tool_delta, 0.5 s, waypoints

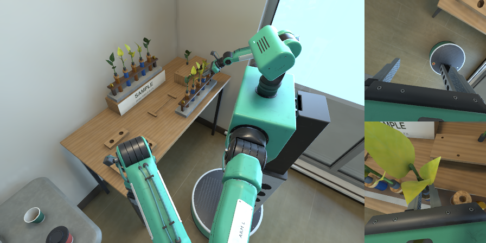R 170 828 1215, -70 70 16, 23 0 97, 17. L -123 630 265, 0 100 0, 35 0 94, 110. Base. Camera 1852, 0 75 66, 100 0 0

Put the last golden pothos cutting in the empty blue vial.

R499501500500500500516 L500501500500500500500 B500500500
